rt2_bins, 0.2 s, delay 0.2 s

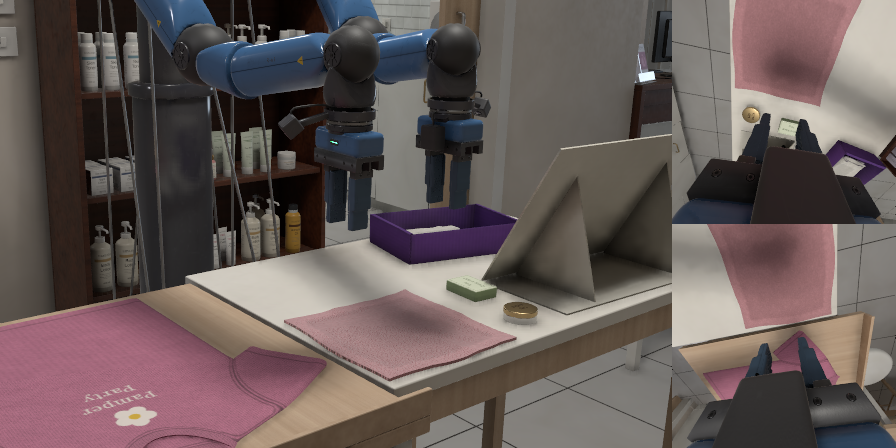R 660 -141 972, -1 0 -100, 100 -2 -1, 39. L 657 57 974, 0 0 -100, -100 -1 0, 38. Base. Camera 1555 -870 1272, -76 60 -26, 62 79 2

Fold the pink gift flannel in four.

0 130 129 129 128 128 128 149 131 128 129 128 128 128 151 128 128 128
